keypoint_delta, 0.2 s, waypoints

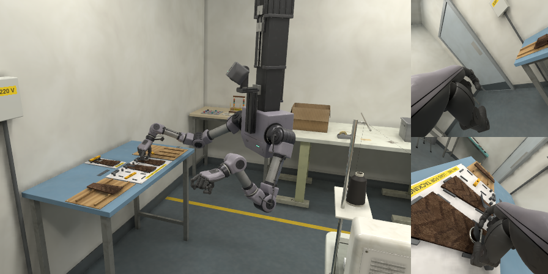R -410 761 2042, -10 99 1, -50 -5 -87, 19, tips 15 23 108, 23 69 110, 5 45 63, -12 43 56, -28 41 50. L -22 642 1306, -43 88 -19, 81 47 35, 23, tips 15 -20 108, 23 -72 109, 5 -44 74, -11 -40 66, -27 -37 60. Base. Camera 773, 0 28 96, 100 -1 0

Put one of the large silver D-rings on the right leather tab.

R497501502495499484510501511t501505498i500495498m500500500r500499500l500500500 L500500500504502502496498499t500500500m500500500r500500499l500500500 B500500500
